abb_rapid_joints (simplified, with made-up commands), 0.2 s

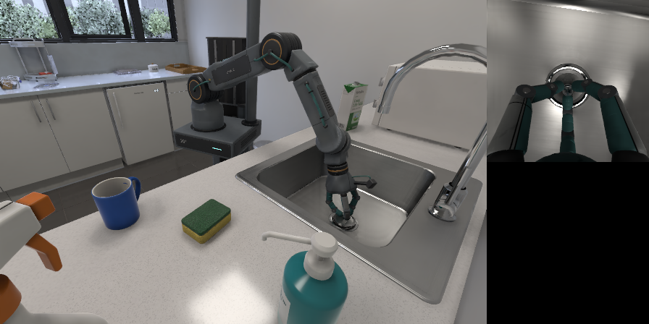R joints -74 61 84 -4 16 116, 242 638 32, 10 34 -93, 70 -69 -18, 16, tips 0 -16 145, 13 8 145, -15 8 145. Torso joints 521. Camera 895 571 542, -79 -37 -49, -43 91 1
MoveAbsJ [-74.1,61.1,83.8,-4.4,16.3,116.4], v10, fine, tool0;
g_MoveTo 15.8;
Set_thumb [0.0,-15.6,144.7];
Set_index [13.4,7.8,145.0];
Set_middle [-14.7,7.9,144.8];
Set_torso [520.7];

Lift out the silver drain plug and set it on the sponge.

MoveAbsJ [-73.6,57.5,85.8,-3.5,17.3,114.7], v150, fine, tool0;
g_MoveTo 1.1;
Set_thumb [0.0,-4.7,139.7];
Set_index [-2.3,-0.4,136.0];
Set_middle [1.4,0.1,135.8];
